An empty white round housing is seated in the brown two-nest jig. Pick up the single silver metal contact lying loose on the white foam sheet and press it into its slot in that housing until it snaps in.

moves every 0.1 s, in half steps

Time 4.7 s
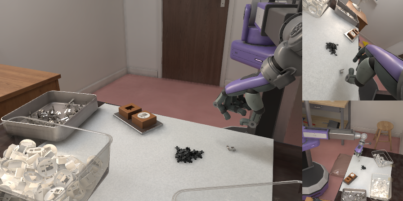C525 R548569370500600501426500568008t517529604i518566605m507536587r491531578l482532570e579519379

R502498501e501496498
Re502498501
Re501496498
R499496502
hold
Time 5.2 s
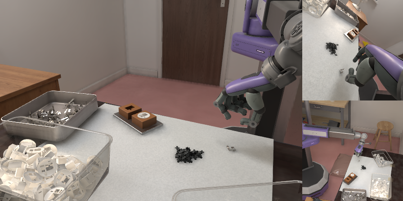C525 R548569370500600500426500568008t517529604i518566605m507536587r491531578l482532570e579517378

hold
hold
hold
R501498503498502499500
R501502503498508499500
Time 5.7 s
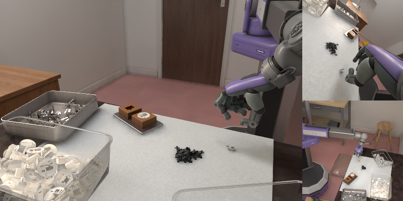C525 R549569370500600500427501569008t517529604i518566605m507536587r491531578l482532570e579517378

R501508503498516499500
R500514500500524500500
R500518500498530499500
R502520501498534499500
R502522501498536499500
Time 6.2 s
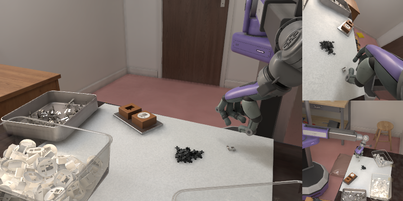C525 R549574370500600498446502584008t517529604i518566605m507536587r491531578l482532570e575521374

R502522501498536499500
R502522501498536499500
R502522501499536497500
R502522501499536497500
R502520501498534499500
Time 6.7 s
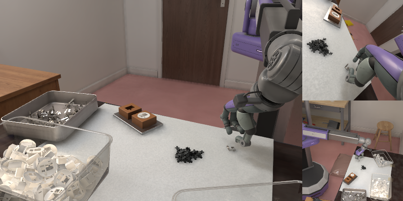C525 R549580370500600497474503596008t517529604i518566605m507536587r491531578l482532570e568526369

R501518503498530499500
R501514503498524499500
R502508501498516499500
R500502500499508497500
R499500502
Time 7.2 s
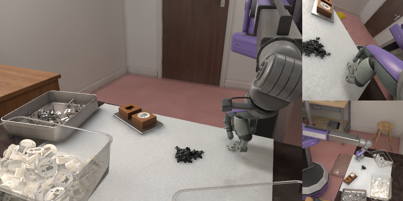C525 R549584370501600496493504600008t517529604i518566605m507536587r491531578l482532570e564529368

R499498502500500500500
hold
R499500502
R498510506
R497522507500498500500
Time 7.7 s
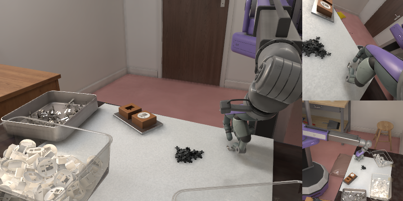C525 R549585370500600496493504600008t517529604i518566605m507536587r491531578l482532570e564530368

R498524506
R501518503
R502508501
hold
R500502500
hold
R500502500500500500500t500502500i500499501
